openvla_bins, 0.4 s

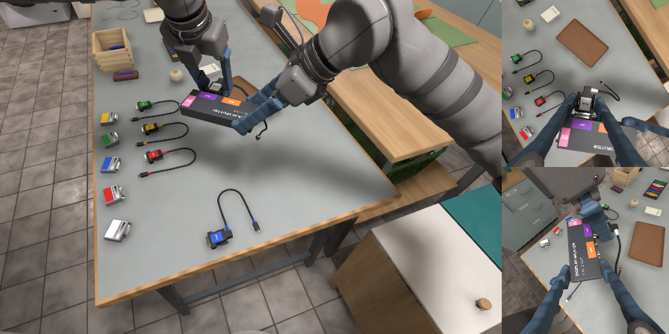R -3 -103 524, -59 29 75, 36 -74 57, 59. L -75 -173 575, 11 32 94, 95 26 -20, 37. Camera 600, 0 -62 -79

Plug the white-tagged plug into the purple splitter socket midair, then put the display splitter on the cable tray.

129 127 129 128 130 130 100 127 130 126 125 122 123 0
